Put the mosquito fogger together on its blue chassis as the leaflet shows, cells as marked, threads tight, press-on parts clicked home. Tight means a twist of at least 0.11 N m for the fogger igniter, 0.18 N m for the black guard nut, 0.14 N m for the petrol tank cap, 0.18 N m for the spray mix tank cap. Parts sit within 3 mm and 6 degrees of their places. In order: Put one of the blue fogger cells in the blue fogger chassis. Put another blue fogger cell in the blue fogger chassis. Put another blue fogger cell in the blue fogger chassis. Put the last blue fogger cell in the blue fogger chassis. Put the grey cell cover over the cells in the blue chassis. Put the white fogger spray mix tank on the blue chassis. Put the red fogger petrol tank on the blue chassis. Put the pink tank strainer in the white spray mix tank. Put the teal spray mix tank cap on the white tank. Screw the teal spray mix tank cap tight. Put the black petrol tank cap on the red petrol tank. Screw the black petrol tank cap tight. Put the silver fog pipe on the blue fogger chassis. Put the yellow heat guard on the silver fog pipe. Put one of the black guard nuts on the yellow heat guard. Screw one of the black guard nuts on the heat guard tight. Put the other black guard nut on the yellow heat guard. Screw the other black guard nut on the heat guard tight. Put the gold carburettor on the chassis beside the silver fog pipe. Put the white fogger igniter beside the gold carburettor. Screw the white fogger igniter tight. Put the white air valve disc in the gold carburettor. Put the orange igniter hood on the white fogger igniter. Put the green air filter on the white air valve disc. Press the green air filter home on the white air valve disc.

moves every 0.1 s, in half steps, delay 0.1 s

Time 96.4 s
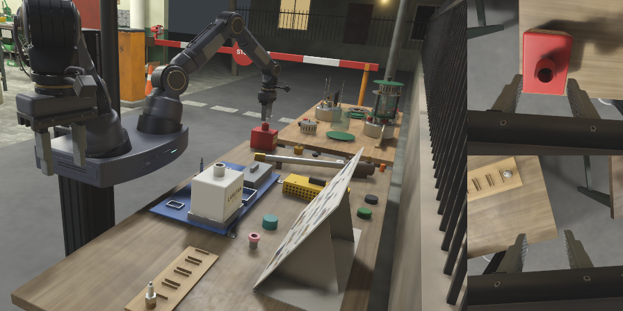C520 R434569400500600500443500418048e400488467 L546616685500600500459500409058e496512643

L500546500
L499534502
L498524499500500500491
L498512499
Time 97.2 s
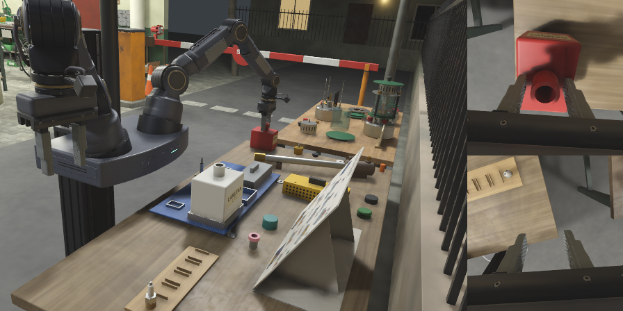C520 R434569400500600500443500418048e400488467 L546627685500600501459500409049e500518645

L497498501500500500491
hold
L497498501498500499491
hold
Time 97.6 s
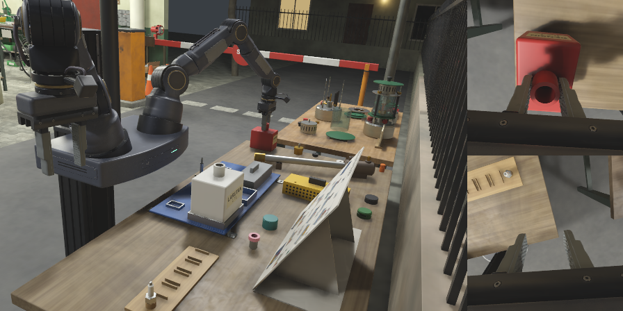C520 R434569400500600500443500418048e400488467 L546626685499600500459500409034e500518645

hold
hold
L498468495
L496434487
L491408461
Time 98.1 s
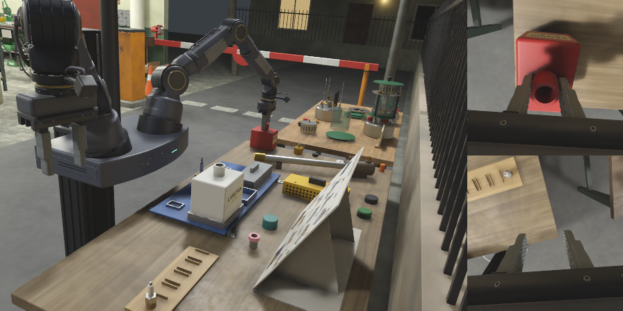C520 R434569400500600500443500418048e400488467 L546626685499600500459500409034e500517645

L482406432
L477416402
L474436387
L472454377
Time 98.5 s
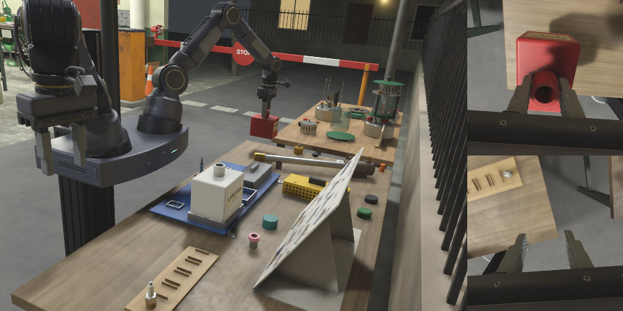C520 R434569400500600500443500418048e400488467 L543606672500600500459500409034e491501636

L469466373
L468476372
L470482372
L470488372
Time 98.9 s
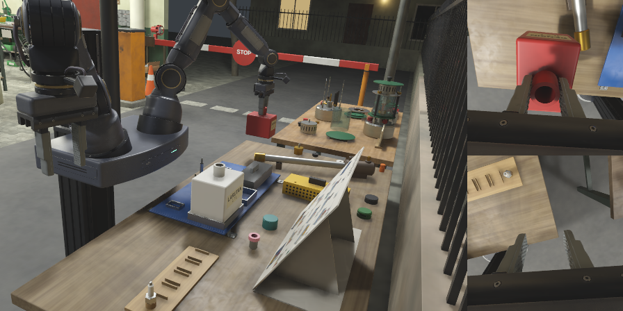C520 R434569400500600500443500418048e400488467 L538599649500600500459500409034e479490627

L469490369
L469494373
L468496371
L470498372
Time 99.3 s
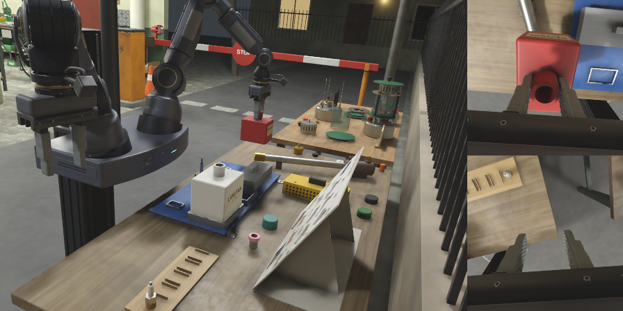C520 R434569400500600500443500418048e400488467 L531597621500600500459500409034e473486623

L471498370500498500500
L471498374
L468500371
L468502372
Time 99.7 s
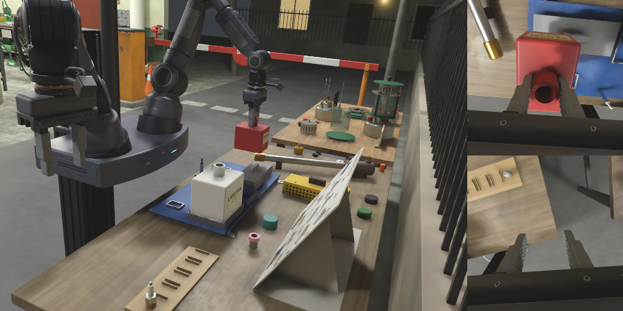C520 R434569400500600500443500418048e400488467 L525597593500600501459501409034e474485618

L468504371e545510453
L472508372
L472516372
L472528377
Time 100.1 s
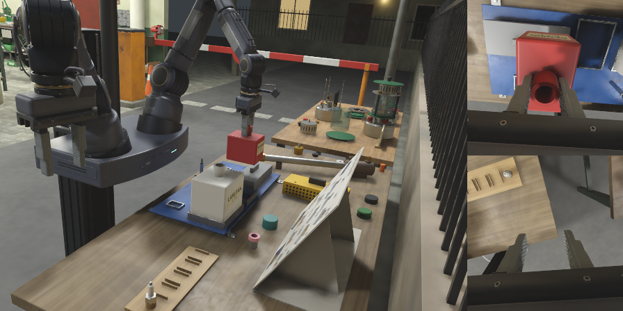C520 R434569400500600500443500418048e400488467 L518598563500600501459501409034e483487608

L473540391
L480548422
L489548460
L498530487
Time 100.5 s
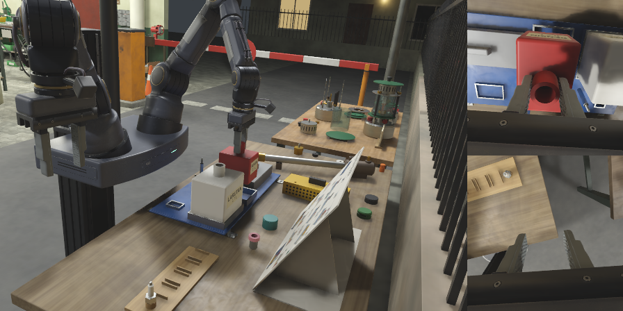C520 R434569399500600500443500418048e400488467 L512606540500600501459501409034e492492590

L500510500
hold
hold
hold
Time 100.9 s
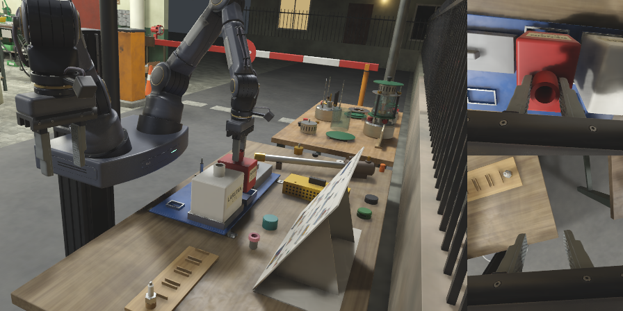C520 R434569399500600500443500418048e400488467 L512611538500600501459500409034e494493586

hold
L500498504
L502498505
hold
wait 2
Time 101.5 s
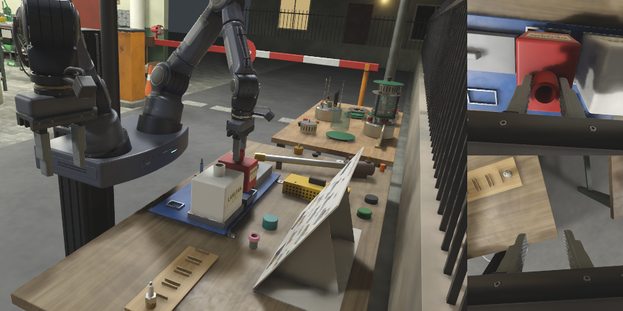C520 R434569399500600500443500418048e400488467 L512611538500600501459501409034e494493587

L499516502
L500534500499502502500
L499542502
L499538502
